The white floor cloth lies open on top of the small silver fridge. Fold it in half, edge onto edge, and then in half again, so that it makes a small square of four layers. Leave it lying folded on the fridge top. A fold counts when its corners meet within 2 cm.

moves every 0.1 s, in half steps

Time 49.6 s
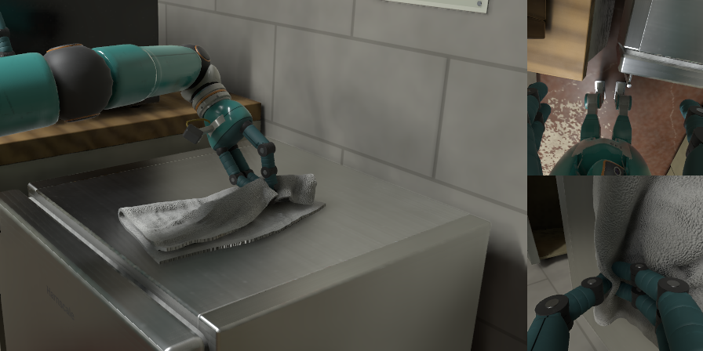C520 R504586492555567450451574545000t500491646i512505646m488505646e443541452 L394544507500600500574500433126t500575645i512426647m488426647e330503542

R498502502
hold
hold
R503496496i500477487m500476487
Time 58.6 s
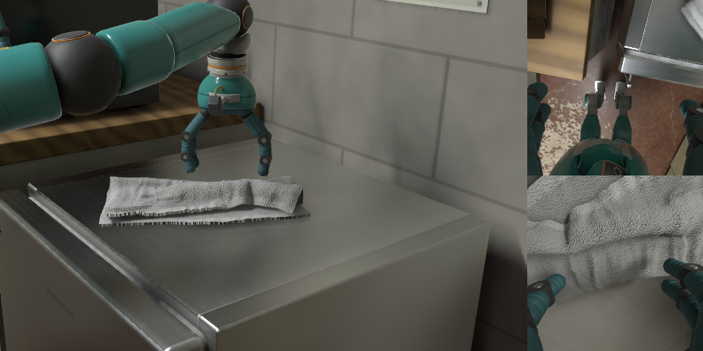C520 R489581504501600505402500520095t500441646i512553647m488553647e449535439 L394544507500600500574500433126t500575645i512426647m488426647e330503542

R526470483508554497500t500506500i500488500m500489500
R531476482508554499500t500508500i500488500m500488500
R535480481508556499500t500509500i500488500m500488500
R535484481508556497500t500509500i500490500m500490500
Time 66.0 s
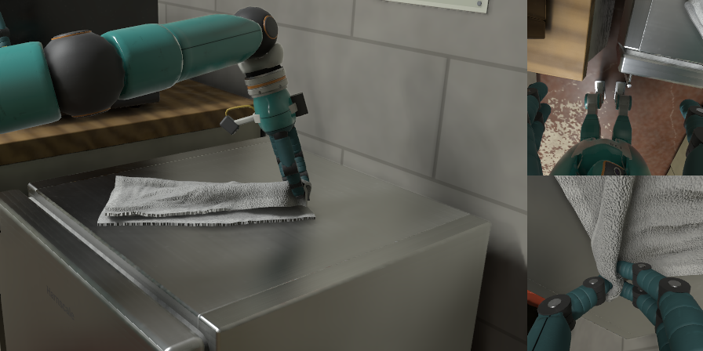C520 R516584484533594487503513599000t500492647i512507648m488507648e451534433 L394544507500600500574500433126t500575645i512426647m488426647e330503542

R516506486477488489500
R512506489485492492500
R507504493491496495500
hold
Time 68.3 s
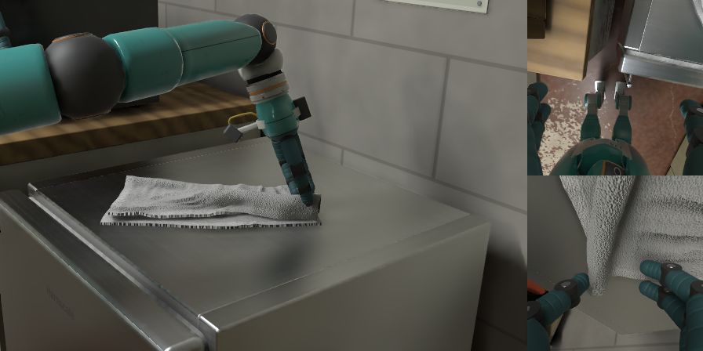C520 R518585483536592486497516599049t500467645i512532646m488532646e451535432 L394544507500600500574500433126t500575645i512426647m488426647e330503542

R501508510524492513500
R501512508524492513500
R501514506523492511500
R501516504519494509500
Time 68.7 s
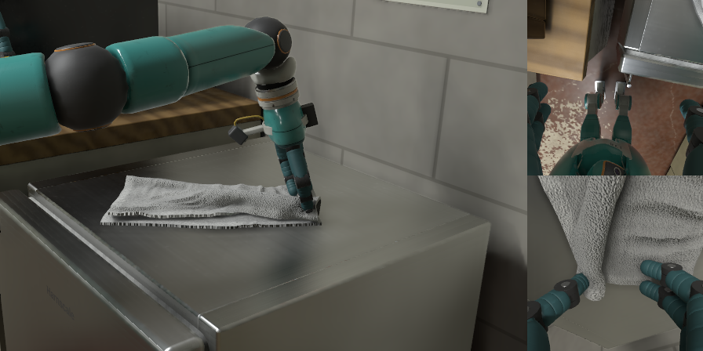C520 R518587486527596507489496599049t500466645i512533646m488532646e453537427 L394544507500600500574500433126t500575645i512426647m488426647e330503542

R500514502511498506500
R500512500
R500510500
R500510500
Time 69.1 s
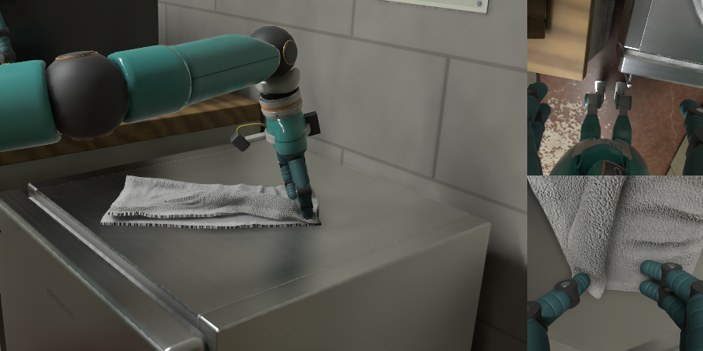C520 R518590486525596512488491599049t500466645i512533646m488532646e453538425 L394544507500600500574500433126t500575645i512426647m488426647e330503542

hold
hold
R500506500498500500500
R500506502496500499500t500495501i500504501m500504501
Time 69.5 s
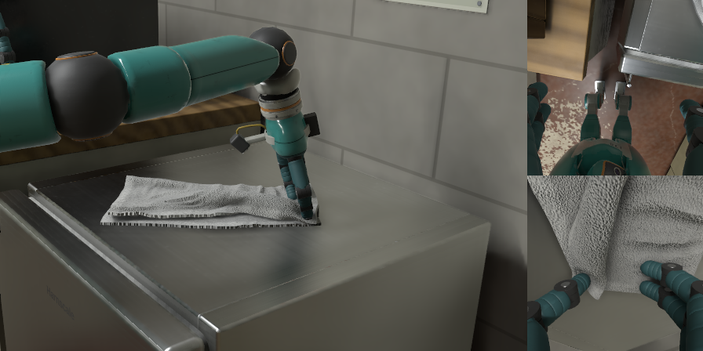C520 R518590486525596511488492599049t500466645i512533646m488532646e453538425 L394544507500600500574500433126t500575645i512426647m488426647e330503542

R499506504496500499500t500494501
R499506508496502499500t500493501i500504500m500504500
R501506508t500491501i500507500m500505500
R501506508t500492500i500506500m500503499
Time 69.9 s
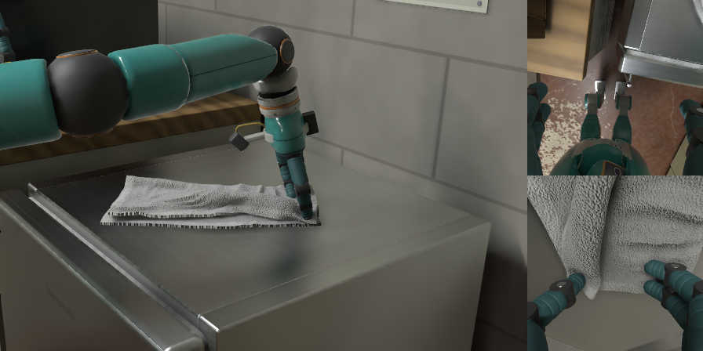C520 R518590488526596509489494599061t500460646i512538647m488538647e453538428 L394544507500600500574500433126t500575645i512426647m488426647e330503542

R499506506t500488500i500511500m500507500
R501506506498500502500t500491500i500508500m500504500
R501506506t500487499i500513499m500508500
R501506508
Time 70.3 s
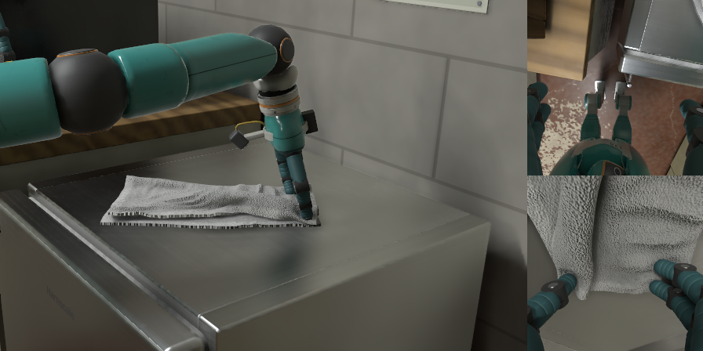C520 R518590490525597507489495599078t500451645i512548646m488544647e452538431 L394544507500600500574500433126t500575645i512426647m488426647e330503542

R501504506t500486499i500513499m500509500
R501504506m500506500
R501504508498500500500t500488499i500511499m500508500
R499504508i500503500
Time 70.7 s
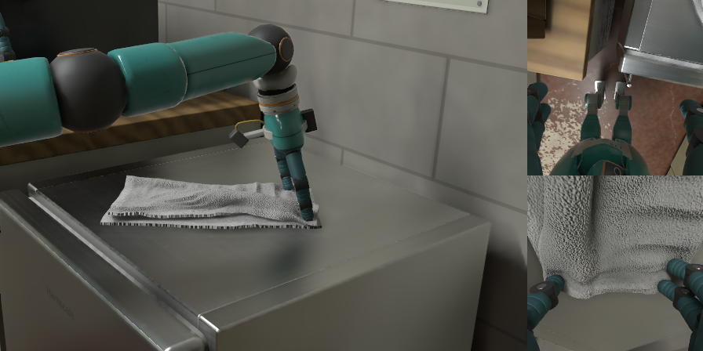C520 R518590491525597507489496599098t500440645i512558646m488551647e451539434 L394544507500600500574500433126t500575645i512426647m488426647e330503542

hold
Rt500498500i500498501
Rt500501500i500498501
Rt500504501i500498501
R500500500t500512502i500493501m500495500
R494486499502502502500t500520502i500487501m500489500
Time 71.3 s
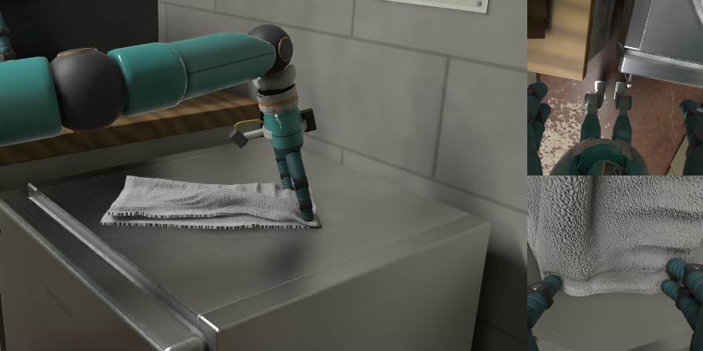C520 R517590492525597506489496599100t500439645i512557647m488554647e451539435 L394544507500600500574500433126t500575645i512426647m488426647e330503542

R484470498501502506500t500528500i500481500m500483500
R466460495498500514500t500534496i500475499m500476499
R450458495495500520500t500530494i500477497m500477497
R438470494495500524500i500482497m500482497
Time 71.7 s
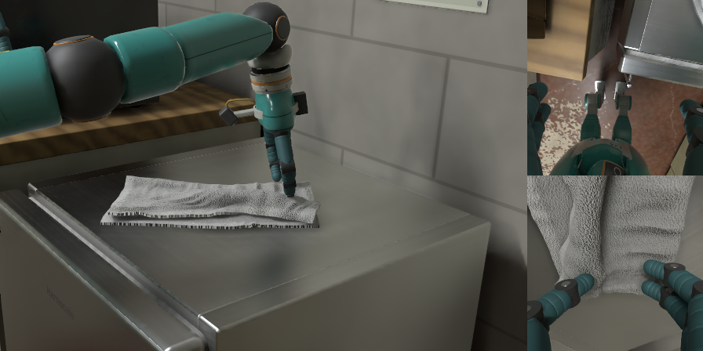C520 R512584491518598506490496599048t500470644i512536647m488535647e451535434 L394544507500600500574500433126t500575645i512426647m488426647e330503542

R436484493495500525500t500477503i500515501m500516501
R448494495495500522500t500471504i500520502m500522502
R472500498
hold
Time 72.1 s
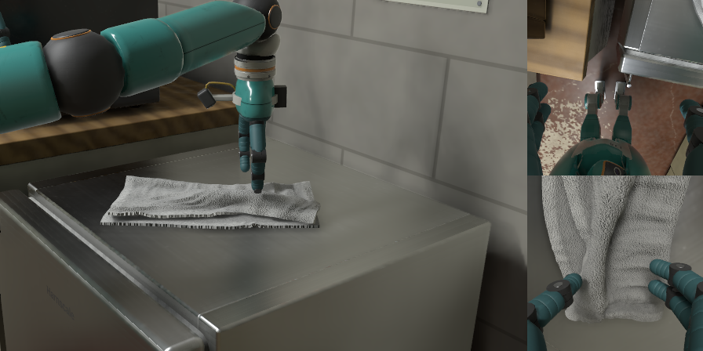C520 R500581490503600503490498599067t500458646i512542647m488542647e451533432 L394544507500600500574500433126t500575645i512426647m488426647e330503542

hold
R496500499500500502500
R490500501
R490502501497500504500
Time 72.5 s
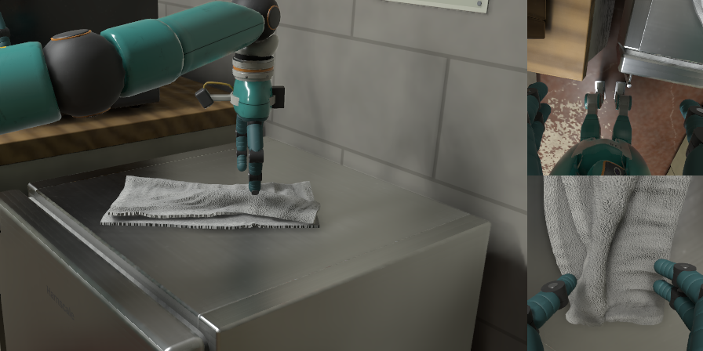C520 R498581490502600502490498599077t500452645i512546647m488547647e451533431 L394544507500600500574500433126t500575645i512426647m488426647e330503542

R494502499
R496502499
hold
hold
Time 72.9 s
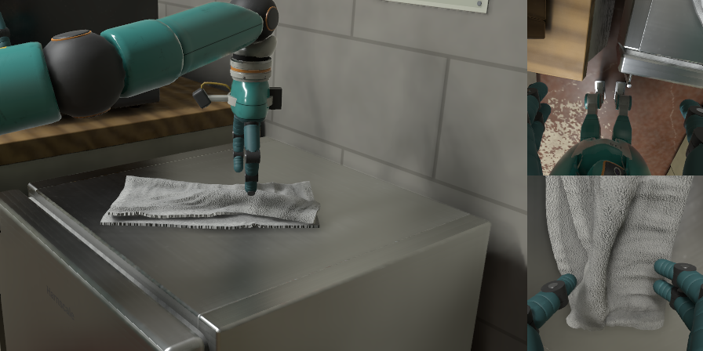C520 R497581490500600501490499600077t500452645i512546647m488547647e451534432 L394544507500600500574500433126t500575645i512426647m488426647e330503542

hold
R492502503500504502500t500506500i500496500m500495500
R481506505500506502500
R475508507500506500500i500496500m500495500
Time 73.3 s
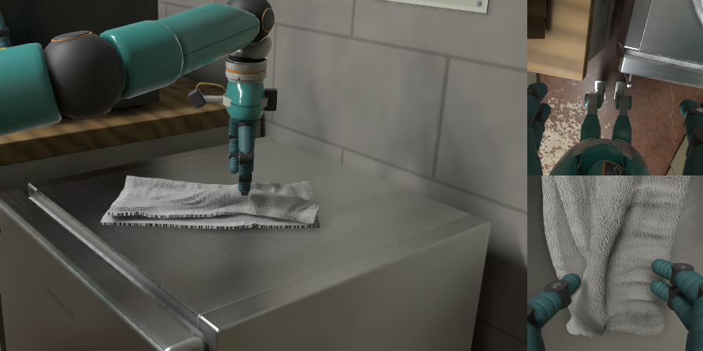C520 R495582491500600501493499600069t500457645i512543647m488543647e451534431 L394544507500600500574500433126t500575645i512426647m488426647e330503542

R475508507500506500500t500505500i500495500m500495500
R477506505500506500500i500495500m500495500
R481506504500506500500t500503500i500497500m500497500
R490504503t500511499i500491499m500491499
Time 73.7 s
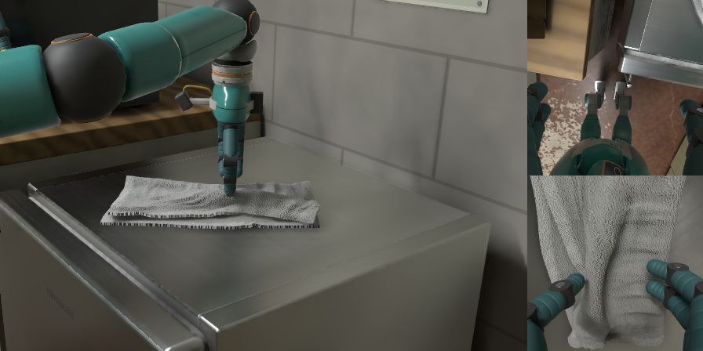C520 R490583492500600501497499600061t500461645i512539647m488539647e452534428 L394544507500600500574500433126t500575645i512426647m488426647e330503542

Rt500500501i500499500m500499500
Rt500498500
hold
hold
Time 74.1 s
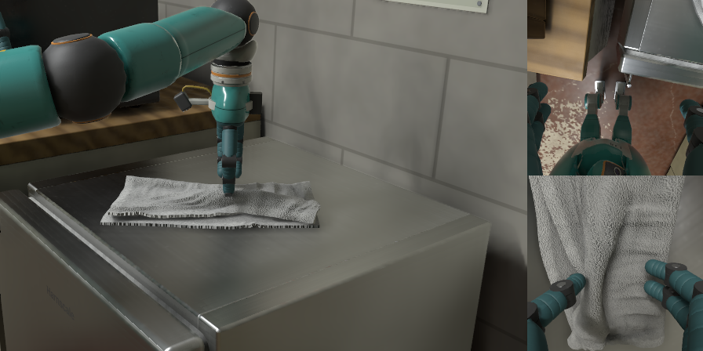C520 R490583492500600501497499600059t500461645i512538647m488537647e452534428 L394544507500600500574500433126t500575645i512426647m488426647e330503542

R500510498
R501520496
R501528496
R500532500
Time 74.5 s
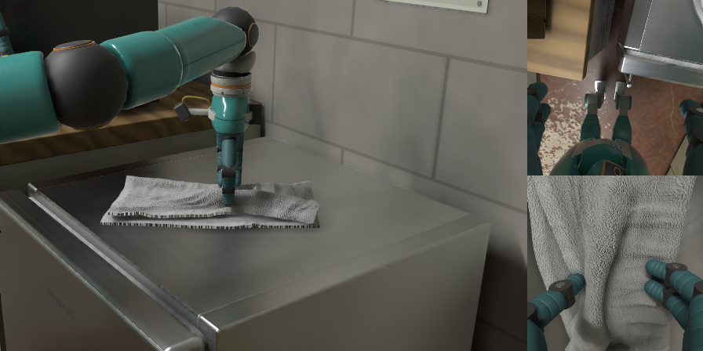C520 R490587491500600501497499600060t500461645i512538647m488538647e453536427 L394544507500600500574500433126t500575645i512426647m488426647e330503542

R500526502
R499518504
hold
R500506502
Rm500501500
hold
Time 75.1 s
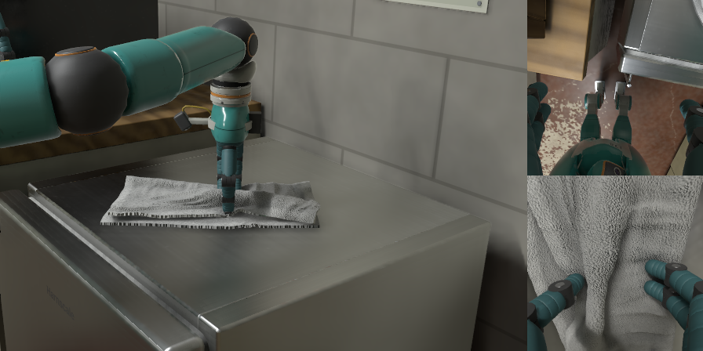C520 R490591492500600501498499600060t500460645i512537647m488537646e453537427 L394544507500600500574500433126t500575645i512426647m488426647e330503542

R500504500t500497501i500504500m500505500
R500504498i500505500m500506501
R501506494t500496500i500507499m500507500
R499506492t500493500i500509500m500509500
R499504490
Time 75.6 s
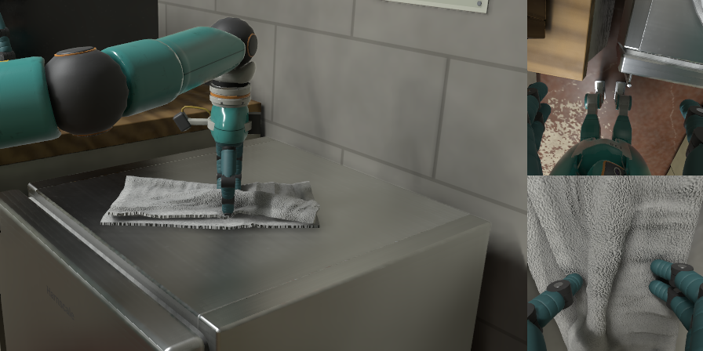C520 R490591491500600501497499600069t500458645i512544646m488544646e453537426 L394544507500600500574500433126t500575645i512426647m488426647e330503542

R501504490t500488500i500510500m500511500
R501504492
R501504492t500488499i500511499m500511499
R499504492t500494499i500509499m500510499
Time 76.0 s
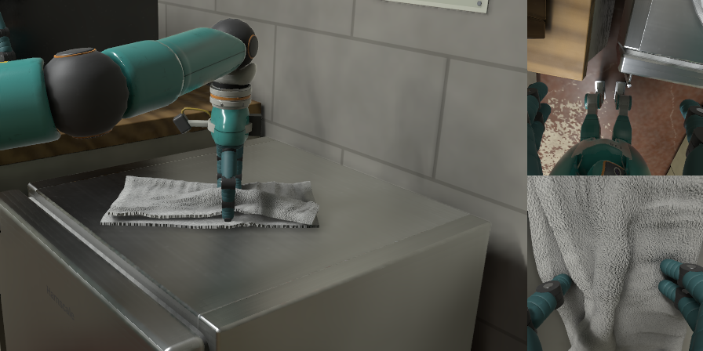C520 R490591489500600501498499600092t500445645i512554646m488554646e453537424 L394544507500600500574500433126t500575645i512426647m488426647e330503542

R499504492t500497500i500510499m500511499
R501502494i500507500
R501502496498500500500
Rt500501500i500501500m500501500
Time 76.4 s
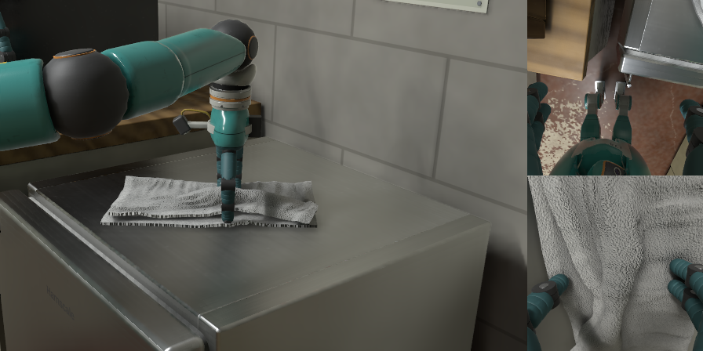C520 R490591488500600501498499600100t500444645i512561646m488562646e454537422 L394544507500600500574500433126t500575645i512426647m488426647e330503542

Rt500502501i500500501
Rt500509501i500492502m500492502
Rt500516500i500485502m500485502
Rt500525498i500477501m500478502
Rt500526496i500476500m500476500
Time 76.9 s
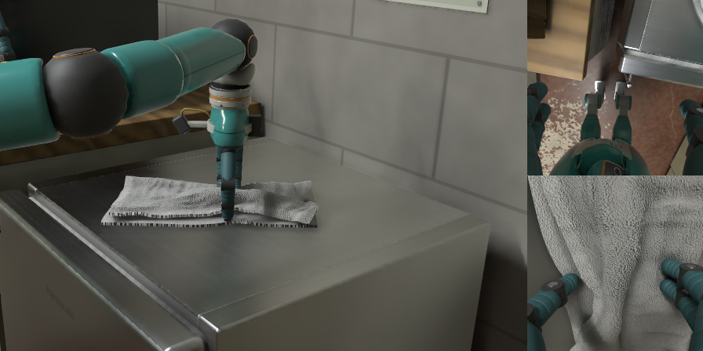C520 R490591488500600501498499600074t500459646i512550647m488551647e454537422 L394544507500600500574500433126t500575645i512426647m488426647e330503542

Rt500516498i500484500m500484500
Rt500504499i500493499m500492499
Rt500510498i500485497m500485497
Rt500506499i500489498m500489498
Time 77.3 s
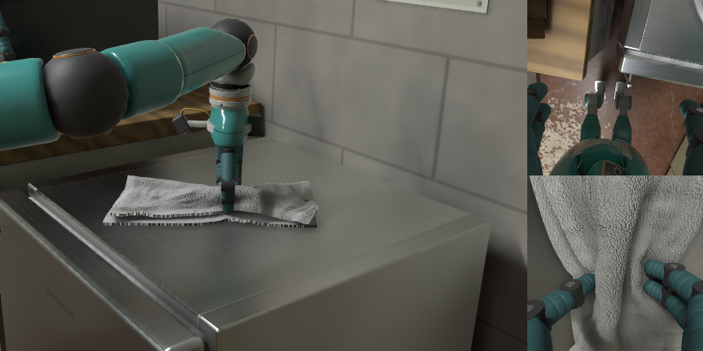C520 R490591488500600501498499600043t500475643i512534646m488534646e454537422 L394544507500600500574500433126t500575645i512426647m488426647e330503542

Rt500503500i500493499m500493499
Rt500499502i500497501m500497501
Ri500499501m500499501
Rt500499502m500500501
hold
Rt500495501i500502501m500502501
Rt500488501i500507501m500507501
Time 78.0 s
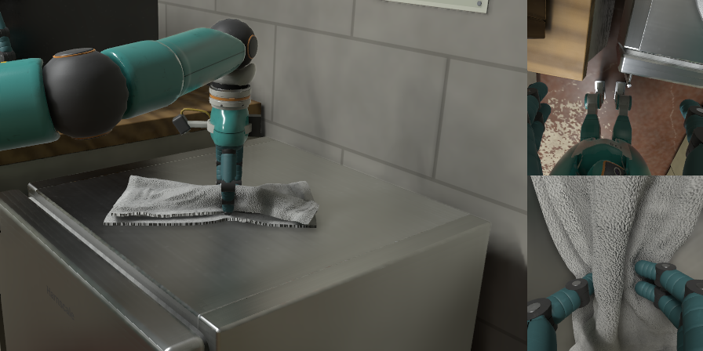C520 R490591488500600501498499600034t500477645i512527646m488528646e454537423 L394544507500600500574500433126t500575645i512426647m488426647e330503542

Rt500484500i500510500m500510500
Rt500486500i500511500m500510500
Rt500489499i500510500m500509500
Ri500507500m500507500
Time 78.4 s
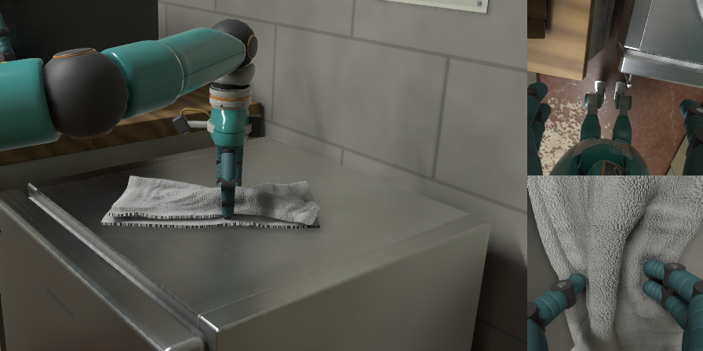C520 R490591488500600501498499600059t500461645i512537646m488536646e454537422 L394544507500600500574500433126t500575645i512426647m488426647e330503542

Ri500506501m500506501
Rt500496500i500510500m500510500
Ri500510500m500510500
Ri500509500m500510500
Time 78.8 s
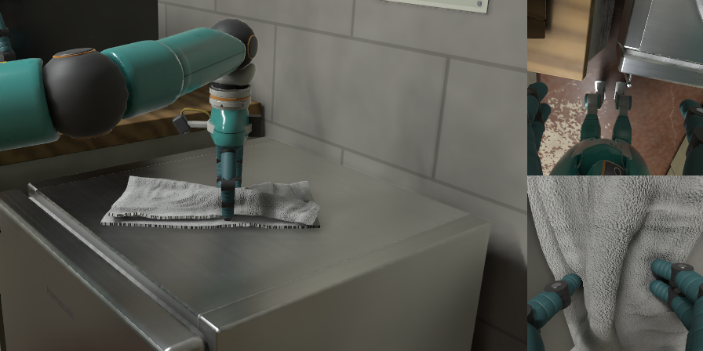C520 R490591488500600501498499600072t500456645i512545646m488544646e454537422 L394544507500600500574500433126t500575645i512426647m488426647e330503542

hold
Rt500494501i500509500m500509500
Ri500508500m500508500
Rt500495500
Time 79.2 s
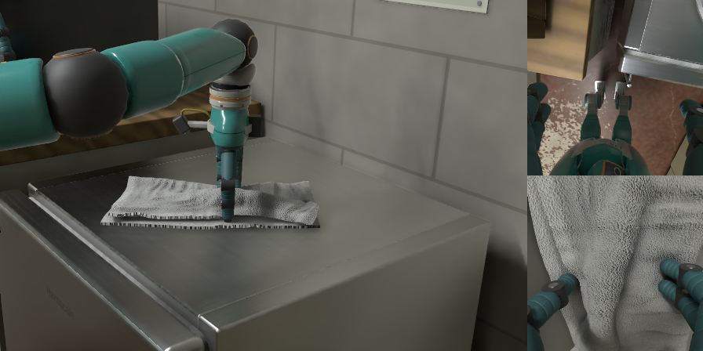C520 R490591488500600501498499600085t500451646i512553646m488553646e454537422 L394544507500600500574500433126t500575645i512426647m488426647e330503542

hold
Rt500493499i500506499m500507499
Rt500494500m500506500
hold
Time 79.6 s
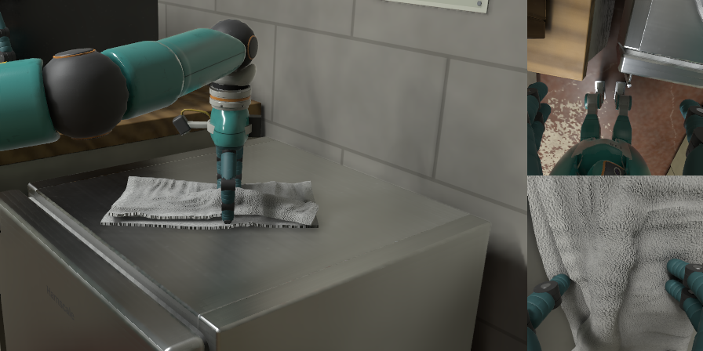C520 R490591488500600501498499600098t500445645i512559646m488560646e454537422 L394544507500600500574500433126t500575645i512426647m488426647e330503542

Ri500502500m500502500
Rt500498500i500503500m500502500
Rt500498500i500502501m500501500
Rt500496500i500502501m500502500
Rt500496500
R500500502t500494500i500503500m500503500
R500490500t500495500
